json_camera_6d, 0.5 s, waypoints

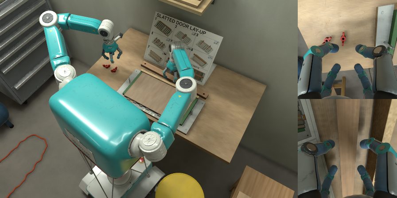R 141 -137 1484, -2 62 78, -98 12 -13, 65, tips 0 -39 123, 39 0 123, 0 39 123, -39 0 123. L -207 -239 1442, 4 54 84, 100 -8 1, 45, tips 0 29 123, 30 0 124, 0 -29 123, -29 0 123. Base. Camera 2005, -3 -55 -84
{"right": {"position": [0.141, -0.137, 1.484], "rotation": [0.176, 0.771, -0.612, -0.984, 0.124, -0.127], "gripper": 0.065, "thumb": [0.000, -0.039, 0.123], "index": [0.039, 0.000, 0.123], "middle": [0.000, 0.039, 0.123], "ring": [-0.039, 0.000, 0.123]}, "left": {"position": [-0.207, -0.239, 1.442], "rotation": [-0.069, -0.838, 0.542, 0.997, -0.078, 0.008], "gripper": 0.045, "thumb": [0.000, 0.029, 0.123], "index": [0.030, 0.000, 0.124], "middle": [0.000, -0.029, 0.123], "ring": [-0.029, 0.000, 0.123]}, "base": [0.000, 0.000, 0.000]}

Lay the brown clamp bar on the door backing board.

{"right": {"position": [0.140, -0.126, 1.498], "rotation": [0.181, 0.770, -0.611, -0.983, 0.129, -0.129], "gripper": 0.065, "thumb": [0.000, -0.040, 0.123], "index": [0.040, 0.000, 0.123], "middle": [0.000, 0.040, 0.123], "ring": [-0.039, 0.000, 0.123]}, "left": {"position": [-0.207, -0.239, 1.442], "rotation": [-0.071, -0.837, 0.543, 0.997, -0.079, 0.008], "gripper": 0.045, "thumb": [0.000, 0.031, 0.123], "index": [0.031, 0.000, 0.123], "middle": [0.000, -0.028, 0.123], "ring": [-0.029, 0.000, 0.123]}, "base": [0.000, 0.000, 0.000]}
